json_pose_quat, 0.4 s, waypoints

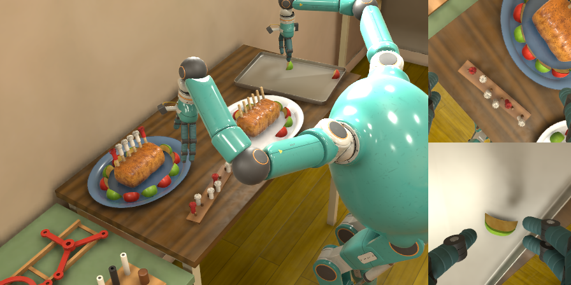R 565 -420 919, -1 1 -100, 67 -74 -1, 50, tips 0 -34 145, 12 33 147, -12 33 147. L 438 450 1091, 18 11 -98, 75 -66 7, 126, tips 0 75 145, 12 -74 147, -12 -74 147. Base. Camera -394 1415 2048, 47 -64 -61, -83 -56 -6
{"right": {"position": [0.565, -0.420, 0.919], "rotation": [0.004, -0.934, -0.359, 0.003], "gripper": 0.050, "thumb": [0.000, -0.034, 0.145], "index": [0.012, 0.033, 0.147], "middle": [-0.012, 0.033, 0.147]}, "left": {"position": [0.438, 0.450, 1.091], "rotation": [0.012, -0.903, -0.415, -0.107], "gripper": 0.126, "thumb": [0.000, 0.075, 0.145], "index": [0.012, -0.074, 0.147], "middle": [-0.012, -0.074, 0.147]}, "base": [0.000, 0.000, 0.000]}

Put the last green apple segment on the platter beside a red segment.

{"right": {"position": [0.561, -0.424, 0.878], "rotation": [0.001, -0.953, -0.301, 0.001], "index": [0.012, 0.032, 0.147]}, "left": {"position": [0.438, 0.450, 1.090]}}
